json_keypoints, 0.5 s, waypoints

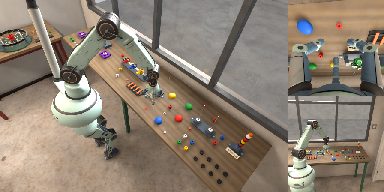R 341 -325 110, 1 0 -100, 55 83 1, 67, tips 0 -42 147, 36 21 147, -36 21 147. Base. Camera -192 -851 1021, 42 49 -76, 76 -65 0
{"arm": {"points": [339.9, -324.9, 229.6, 317.1, -361.0, 109.3, 365.5, -288.3, 110.0], "thumb": [0.0, -41.9, 146.6], "index": [36.0, 20.9, 146.9], "middle": [-36.0, 20.9, 147.0]}, "base": [0.0, 0.0, 0.000]}

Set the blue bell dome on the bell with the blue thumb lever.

{"arm": {"points": [300.4, -445.9, 179.6, 288.1, -488.0, 59.7, 315.0, -404.8, 59.6], "thumb": [0.0, -41.8, 146.7], "index": [35.9, 21.0, 147.1], "middle": [-36.3, 21.2, 147.0]}, "base": [0.0, -0.2, 0.000]}
